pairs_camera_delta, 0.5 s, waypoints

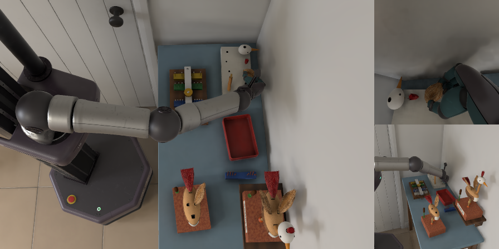R 250 -199 1448, -19 -62 76, 89 22 41, 10, tips 15 29 125, 15 65 126, 6 43 74, -10 40 66, -21 40 59. Base. Camera 2178, 0 -31 -95

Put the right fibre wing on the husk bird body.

position x=+0 y=-1 z=+1 grip=-10 thumb thumb_x=+0 thumb_y=+9 thumb_z=+0 index index_x=+1 index_y=-11 index_z=+0 middle middle_x=+0 middle_y=+0 middle_z=+0 ring ring_x=+0 ring_y=+0 ring_z=+0 little little_x=+0 little_y=+0 little_z=+0
